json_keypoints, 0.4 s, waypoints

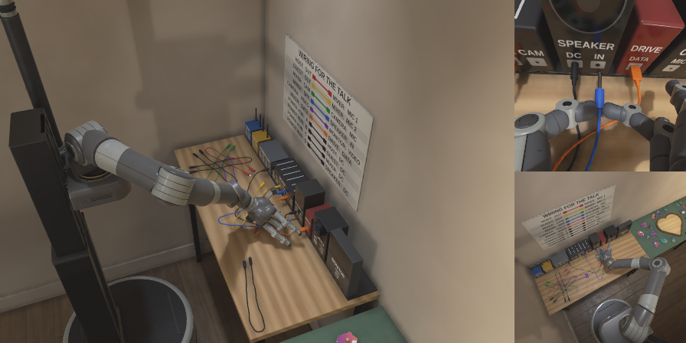R 696 -167 43, 72 -11 -68, -6 -99 9, 6, tips 0 -16 159, 30 97 175, 0 13 160, -30 96 175. Base. Camera 155 -1349 1382, 26 72 -64, 94 -35 -1
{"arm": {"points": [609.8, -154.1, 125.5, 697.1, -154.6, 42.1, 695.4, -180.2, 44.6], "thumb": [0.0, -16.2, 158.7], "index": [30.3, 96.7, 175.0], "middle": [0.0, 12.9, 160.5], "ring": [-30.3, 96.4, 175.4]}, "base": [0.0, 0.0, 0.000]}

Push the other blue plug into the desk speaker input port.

{"arm": {"points": [622.4, -163.5, 125.1, 708.8, -157.9, 41.4, 708.5, -177.9, 42.1], "thumb": [0.0, -5.8, 152.2], "index": [30.3, 94.3, 176.4], "middle": [0.0, -3.7, 150.6], "ring": [-30.3, 93.5, 176.9]}}
